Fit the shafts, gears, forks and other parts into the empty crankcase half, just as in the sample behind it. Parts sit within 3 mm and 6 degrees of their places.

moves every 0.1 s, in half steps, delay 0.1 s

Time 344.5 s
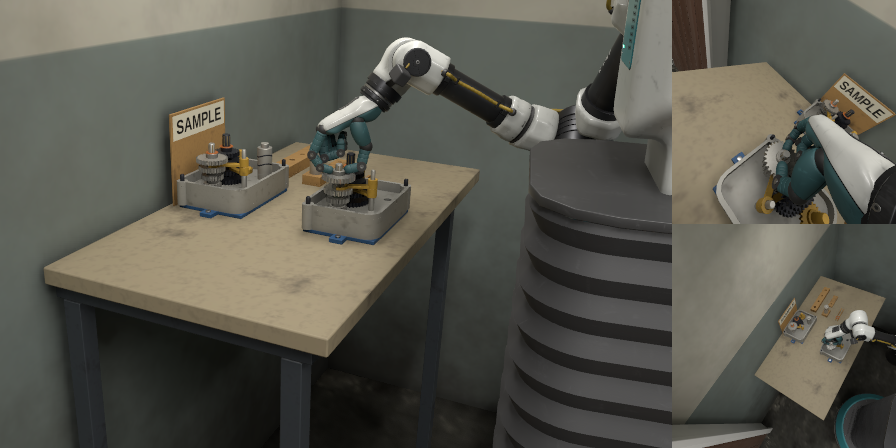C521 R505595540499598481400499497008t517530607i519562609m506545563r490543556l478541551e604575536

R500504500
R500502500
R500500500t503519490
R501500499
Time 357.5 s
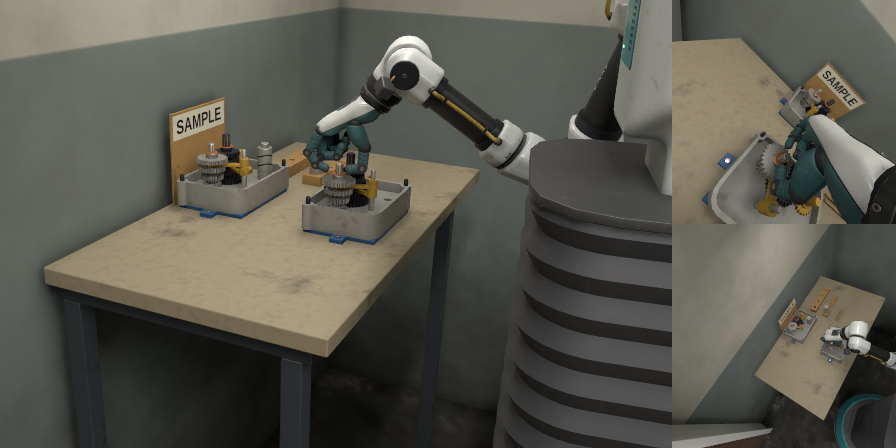C521 R505595541500600500402500520014t517526606i517567608m507543573r490540565l479539558e596584517

Rl500500501
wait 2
R500476497
R500456497
R499448499m500500501
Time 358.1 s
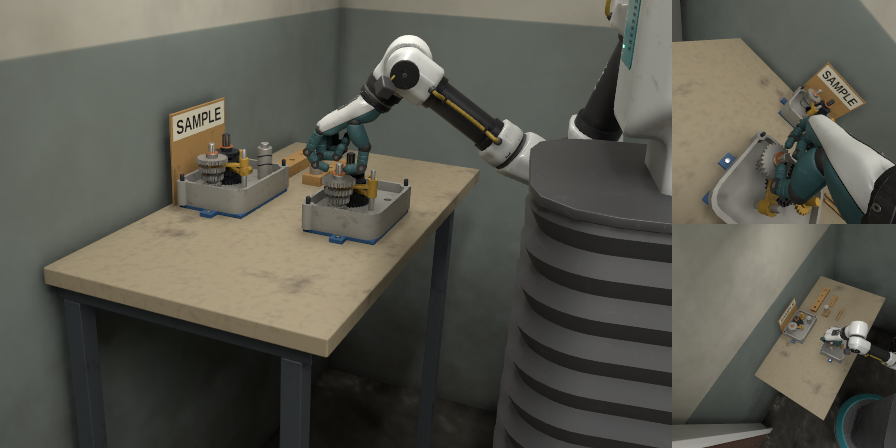C521 R505592541500600500402500520014t517527606i517567608m507543574r490540566l478539559e594583518

R499454499
R500470497499500499500
hold
R501496499
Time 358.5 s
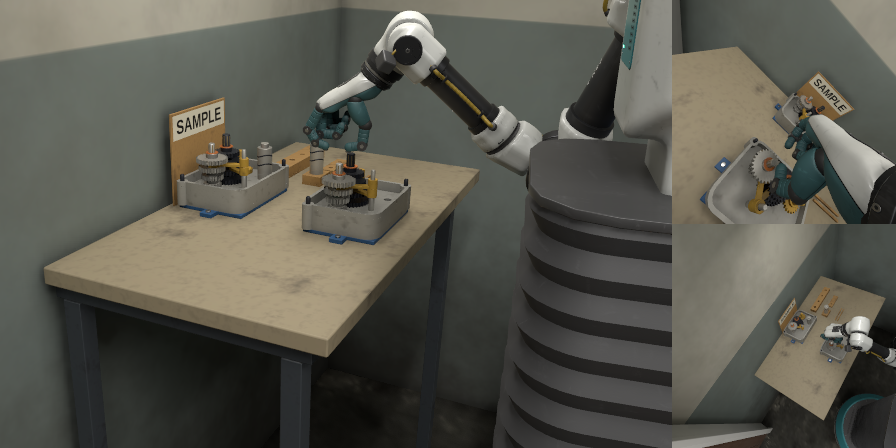C521 R505585541500600500402500520014t517527606i517567608m507543574r490540566l478539559e591581520

hold
hold
Rt500499501i500501502
Rt501494509i500508511m499501511
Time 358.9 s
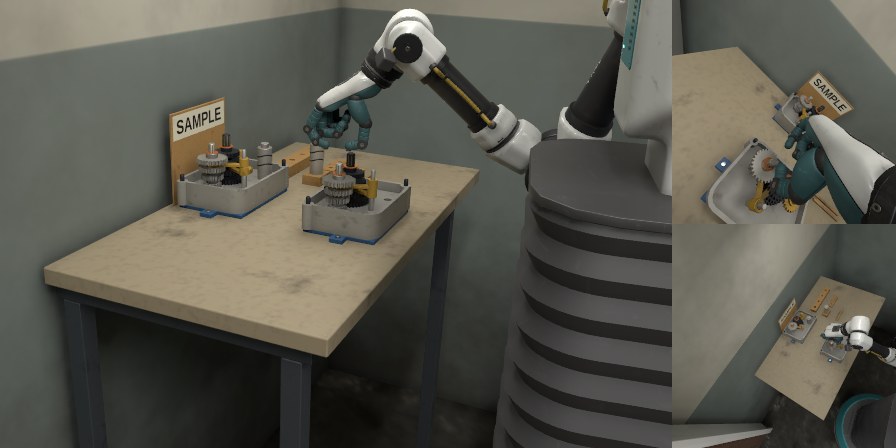C521 R505585541500600499402501521014t517527606i517568608m507543574r490540566l478539559e591581520

Rt500480517i501523517m498514534
Rt499469516i504532514m499544548
Rt500468508i506525506m501558538
Rt498480501m502542517
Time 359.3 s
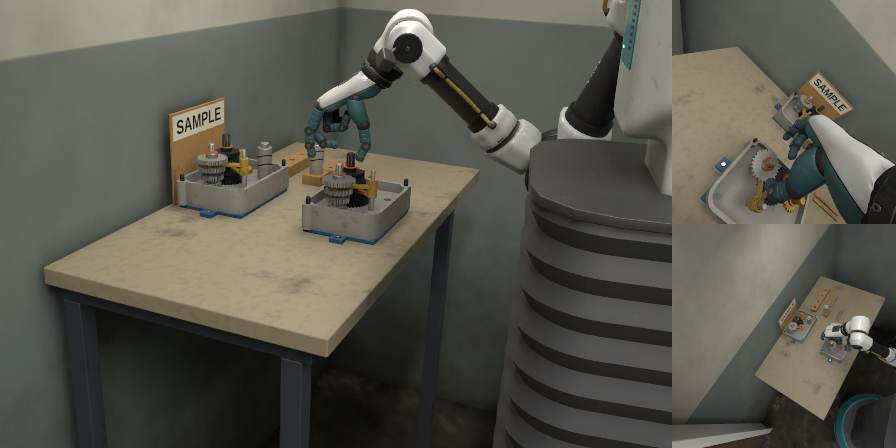C521 R505585541500600499402501520078t517497625i520600626m505580624r490540566l478539559e591581520

Rt498491498i503506499m501526502
hold
hold
hold
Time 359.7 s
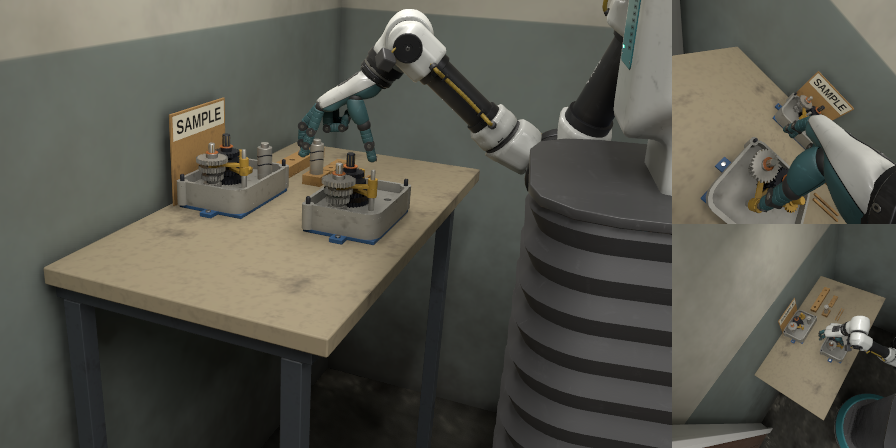C521 R505585541500600499402501520096t515488623i523604625m506606626r490540566l478539559e591581520

hold
R499494499t500502501i501499501m500499500
R498476507500506500500t500517502i501488501m500488500
R497458521500514500500
R493468541501524501500t500513500i500489499m500489499
R490492555500532500500t500508499i500491499m500489499
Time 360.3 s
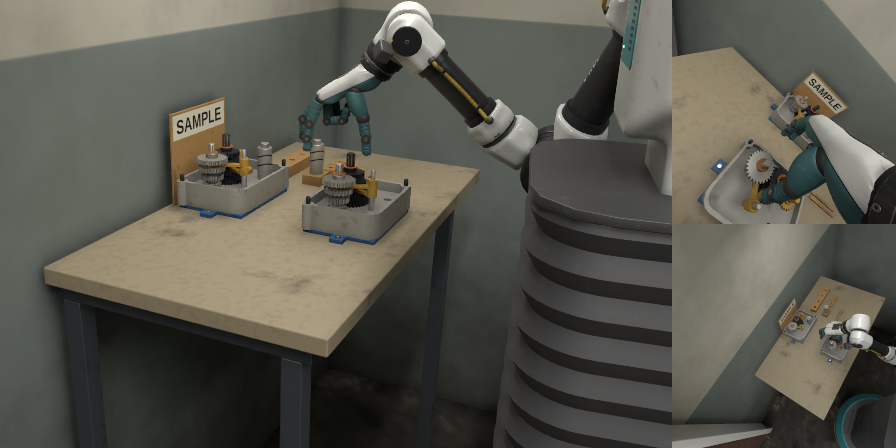C521 R504581544500600499403500525079t515501625i524594626m506597626r490540566l478539559e589580523

R489504563500538500500t500510500i500490500m500488500
R488506564500538500500t500507500i500488500m500488500
R488506564503538500500t500505500i500494500m500490500
R489506563503538500500t500503500i500495500m500495500
